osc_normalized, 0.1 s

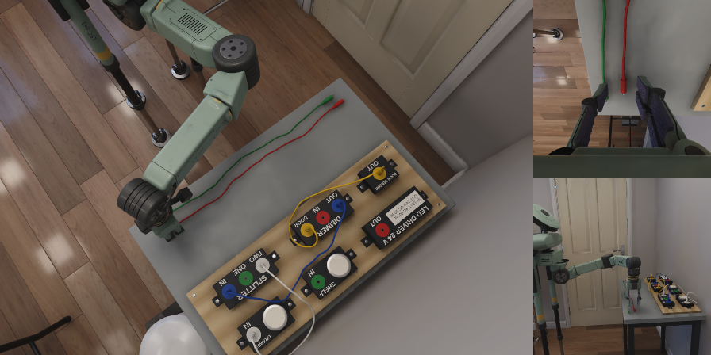R 723 -262 51, -1 -5 -100, 100 1 -1, 46. Base. Camera 983 -157 1011, -21 16 -96, 60 80 0

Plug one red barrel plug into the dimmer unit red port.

[0.001, 0.002, -0.014, -0.004, -0.005, 0.001, 0.23, 0.000, 0.000, 0.000]
